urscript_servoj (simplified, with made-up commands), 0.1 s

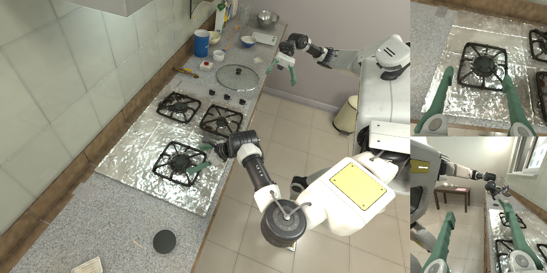R joints 63 52 -27 116 -52 42 -133, 454 -130 337, -15 99 -7, 96 16 24, 124. L joints 98 59 -77 115 -65 -43 -43, 650 375 137, 67 5 -74, 8 -100 0, 124. Torso joints 491. Camera 411 907 991, 24 -60 -76, -90 -44 7
right: servoj([1.1033, 0.9010, -0.4701, 2.0174, -0.9136, 0.7276, -2.3174])
right: rq_move(0)
left: servoj([1.7075, 1.0280, -1.3482, 2.0016, -1.1293, -0.7435, -0.7503])
left: rq_move(0)
set_torso([0.491])

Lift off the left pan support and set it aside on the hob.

left: servoj([1.7027, 1.0228, -1.3495, 1.9945, -1.1236, -0.7472, -0.7553])
